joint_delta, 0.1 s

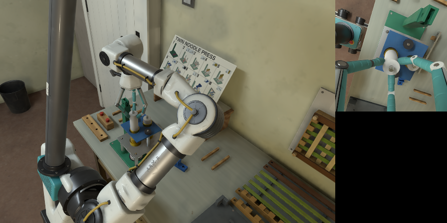R joints 148 12 -82 109 133 -91 109, 420 112 274, 1 1 -100, 99 -16 1, 29, tips 0 -21 198, 18 11 199, -17 11 199. Torso joints 152. Base. Camera 21 -544 929, 51 57 -64, 77 -64 4

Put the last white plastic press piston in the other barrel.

R482503485535478529515485t500518494i475486490m524487490 B500500500
